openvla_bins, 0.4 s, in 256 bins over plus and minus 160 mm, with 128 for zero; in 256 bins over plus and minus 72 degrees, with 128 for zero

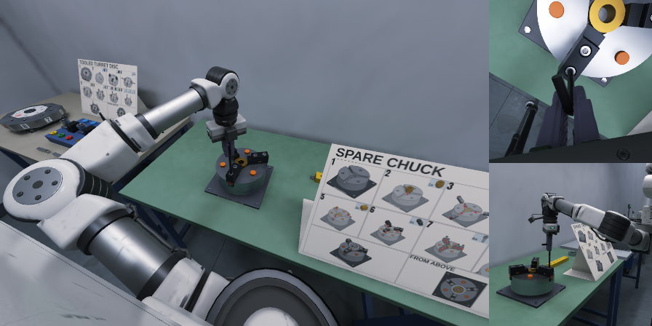R -53 -37 558, 0 71 70, 89 -32 32, 8. Base. Camera 614, 0 -72 -70

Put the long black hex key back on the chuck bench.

131 120 119 128 119 120 0 128 128 128
